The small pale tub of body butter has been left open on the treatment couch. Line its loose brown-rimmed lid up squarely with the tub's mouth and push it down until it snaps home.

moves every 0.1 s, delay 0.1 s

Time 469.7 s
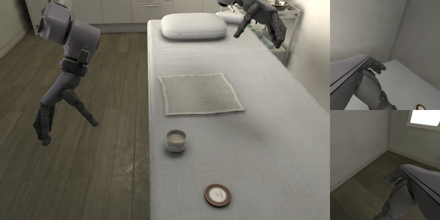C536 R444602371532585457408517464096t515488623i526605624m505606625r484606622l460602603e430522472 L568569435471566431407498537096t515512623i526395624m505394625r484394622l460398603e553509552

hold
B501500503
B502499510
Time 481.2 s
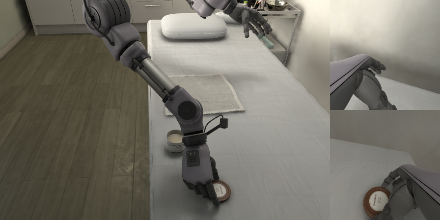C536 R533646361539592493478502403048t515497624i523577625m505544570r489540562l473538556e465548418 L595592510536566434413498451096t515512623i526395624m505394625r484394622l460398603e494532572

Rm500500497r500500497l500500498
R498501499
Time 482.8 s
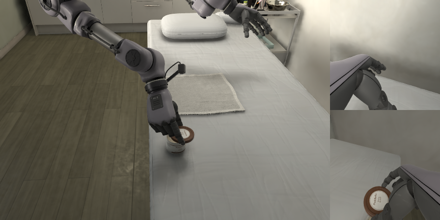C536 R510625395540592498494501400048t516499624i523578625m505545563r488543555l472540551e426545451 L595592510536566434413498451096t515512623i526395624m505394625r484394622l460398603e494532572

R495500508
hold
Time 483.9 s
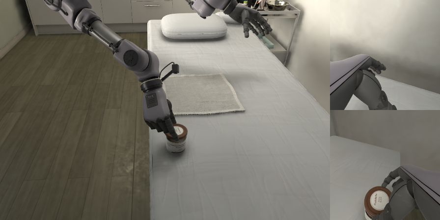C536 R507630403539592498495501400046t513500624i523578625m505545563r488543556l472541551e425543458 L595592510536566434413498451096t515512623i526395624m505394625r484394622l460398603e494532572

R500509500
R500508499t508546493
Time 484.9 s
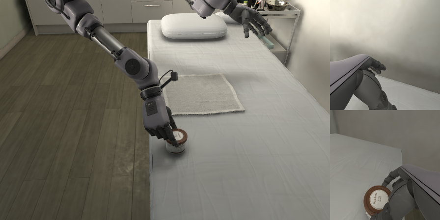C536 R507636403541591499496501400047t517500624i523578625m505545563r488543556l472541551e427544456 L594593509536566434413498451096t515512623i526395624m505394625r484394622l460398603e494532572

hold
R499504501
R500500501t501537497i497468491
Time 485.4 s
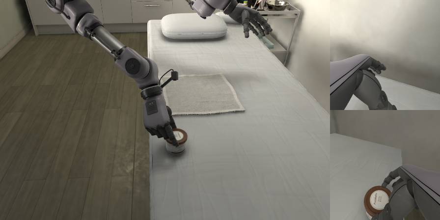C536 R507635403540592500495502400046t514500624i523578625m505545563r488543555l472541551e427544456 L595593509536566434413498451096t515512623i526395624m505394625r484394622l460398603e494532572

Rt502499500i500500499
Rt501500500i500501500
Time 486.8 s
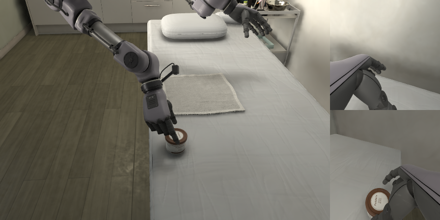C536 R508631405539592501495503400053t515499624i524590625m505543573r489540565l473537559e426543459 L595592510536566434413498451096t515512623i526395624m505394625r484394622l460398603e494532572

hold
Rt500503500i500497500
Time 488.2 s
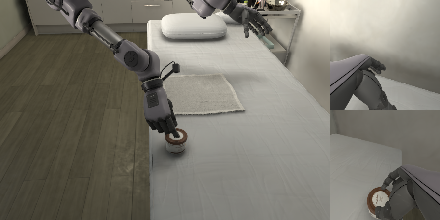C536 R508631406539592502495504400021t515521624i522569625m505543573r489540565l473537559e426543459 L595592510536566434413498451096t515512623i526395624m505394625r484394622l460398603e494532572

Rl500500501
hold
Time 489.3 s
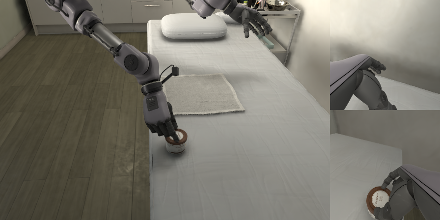C536 R508633405541591502496504400029t517515624i523574625m505543574r489540566l473537560e426543458 L595592509536566434413498451096t515512623i526395624m505394625r484394622l460398603e494532572

Ri500503501
Rt497504500
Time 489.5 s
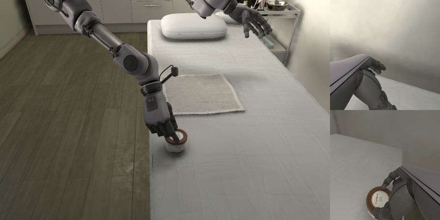C536 R508633405541591502496504400029t517514624i523574625m505543574r489540566l473537560e426543457 L595593509536566434413498451096t515512623i526395624m505394625r484394622l460398603e494532572

Rt496505500i500505501
Rt496506500i501506501
R496512503t495506500
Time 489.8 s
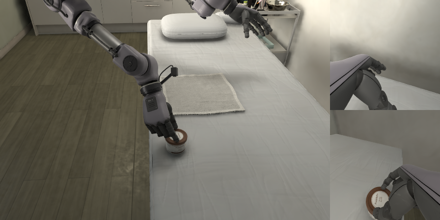C536 R508633405542591502496504400029t517514625i523573625m505543574r489540566l473537560e426543457 L595593509536566434413498451096t515512623i526395624m505394625r484394622l460398603e494532572

R498506503i501506501
R500499503t495504499i501509501
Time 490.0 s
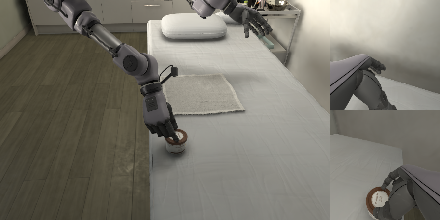C536 R508633405541591502496504400029t517515625i523574625m505543574r489540566l473537560e426543457 L595593509536566434413498451096t515512623i526395624m505394625r484394622l460398603e494532572

R500490502t494499499i501512500
R499481500t496492500i501510500
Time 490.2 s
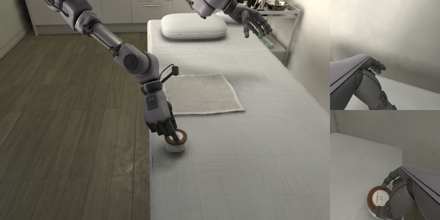C536 R508631406540592502495504400030t513518624i524582626m505543574r489540566l473537560e425543459 L595593510536566434413498451096t515512623i526395624m505394625r484394622l460398603e494532572

R496470500t501487500i501507499
R492463500t503485500i501506500
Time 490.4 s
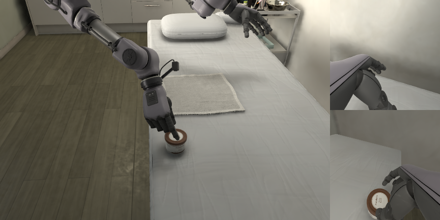C536 R507627405539592502495504400037t511513624i524587626m505543574r489540566l473537560e424542459 L595592510536566434413498451096t515512623i526395624m505394625r484394622l460398603e494532572

R486462499t503486500i501507500
R482464499t502487500i501509500
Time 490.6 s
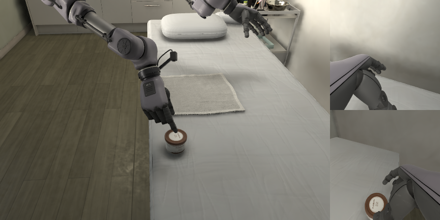C536 R505619405539592502495504400048t514504624i524591626m505543574r489540566l473537560e421540462 L595592510536566434413498451096t515512623i526395624m505394625r484394622l460398603e494532572

R480469499t501489500i501510500
R482476500t501490499i501510499
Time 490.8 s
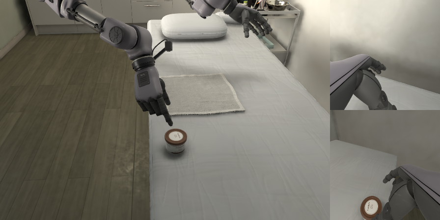C536 R501611405539592501495504400060t515496625i525597626m505543574r489540566l473537560e415537462 L594592509536566434413498451096t515512623i526395624m505394625r484394622l460398603e494532572

R486484499
R490490499
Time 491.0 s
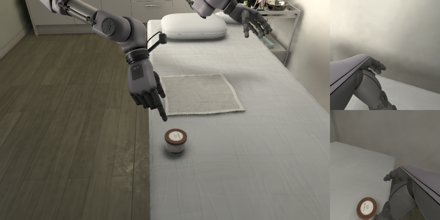C536 R497606405539592502495504400070t515489623i526604625m505543574r489540566l473537560e408534461 L594592510536566434413498451096t515512623i526395624m505394625r484394622l460398603e494532572

R494495500
hold
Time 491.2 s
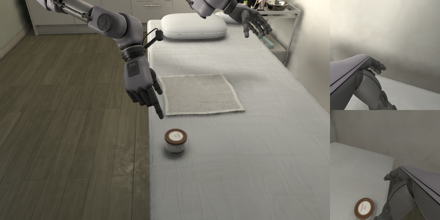C536 R496605405539592502495504400071t515488623i526605625m505543574r489540566l473537560e406533461 L594592509536566434413498451096t515512623i526395624m505394625r484394622l460398603e494532572

hold
hold
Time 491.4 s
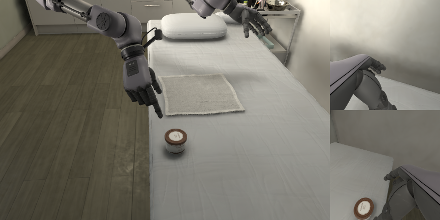C536 R495605405539592502495504400071t516488623i526605625m505543574r489540566l473537560e406532461 L595592510536566434413498451096t515512623i526395624m505394625r484394622l460398603e494532572

hold
hold
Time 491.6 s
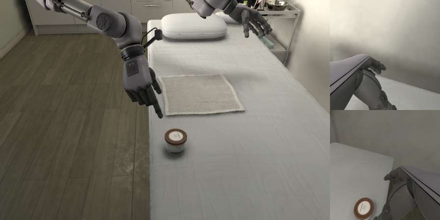C536 R495605405539592502495504400071t516488623i526605625m505543574r489540566l473537560e406532461 L595592510536566434413498451096t515512623i526395624m505394625r484394622l460398603e494532572

hold
hold
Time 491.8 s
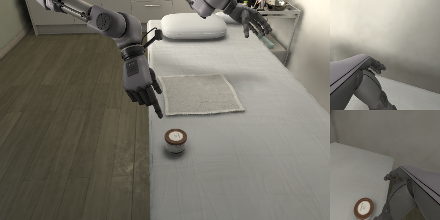C536 R495605405539592502495504400071t516488623i526605625m505543574r489540566l473537560e406532461 L595592510536566434413498451096t515512623i526395624m505394625r484394622l460398603e494532572

hold
hold
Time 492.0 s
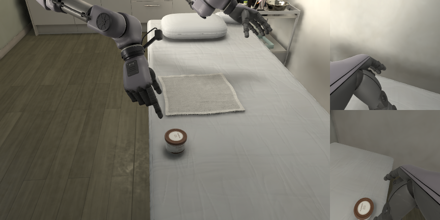C536 R495605405539592502495504400071t516488623i526605625m505543574r489540566l473537560e406532461 L595592510536566434413498451096t515512623i526395624m505394625r484394622l460398603e494532572

hold
hold
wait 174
done
